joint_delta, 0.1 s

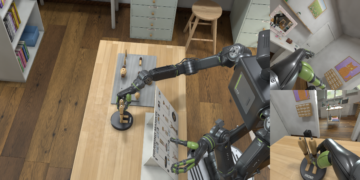R joints 38 27 -25 73 51 -43 40, 667 -190 93, 25 66 -71, 96 -28 7, 1, tips 17 36 123, 16 60 125, 7 45 64, -10 43 57, -22 41 52. L joints 44 26 -10 127 -14 -83 113, 555 305 486, 98 -22 2, -22 -97 -9, 96, tips 15 12 123, 21 -106 124, 4 -106 125, -13 -107 122, -28 -104 102. Torso joints 475. Base. Camera 839 824 1599, -14 -60 -79, -98 20 3

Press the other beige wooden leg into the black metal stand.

R498498498491500505493499t502527487i505473487m500500499r499500499l501500500 L501499499499499500500500 B500500500
